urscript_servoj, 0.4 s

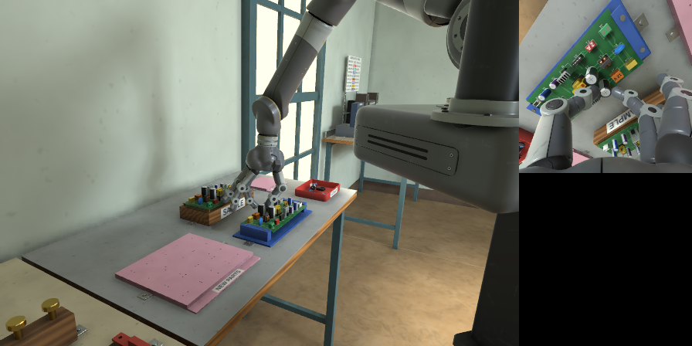R joints -3 59 18 94 -34 34 -64, 607 183 64, 1 7 -100, 1 100 7, 20, tips 0 -23 175, 30 94 176, 0 21 178, -30 108 170. Torso joints 916. Base. Camera -321 455 419, 93 -26 -26, -27 -96 1
servoj([-0.0487, 1.0320, 0.3208, 1.6455, -0.5852, 0.5876, -1.1091])
rq_move(221)
set_thumb([0.000, -0.023, 0.175])
set_index([0.030, 0.094, 0.176])
set_middle([0.000, 0.021, 0.178])
set_ring([-0.030, 0.108, 0.170])
set_torso([0.916])
set_base([0.000, 0.000, 0.0000])

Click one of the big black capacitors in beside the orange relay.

servoj([-0.0042, 0.9459, 0.3596, 1.7027, -0.6372, 0.6025, -1.2382])
rq_move(217)
set_thumb([0.000, -0.024, 0.175])
set_index([0.030, 0.109, 0.168])
set_middle([0.000, 0.022, 0.178])
set_ring([-0.030, 0.114, 0.166])
set_base([0.000, 0.000, 0.0003])
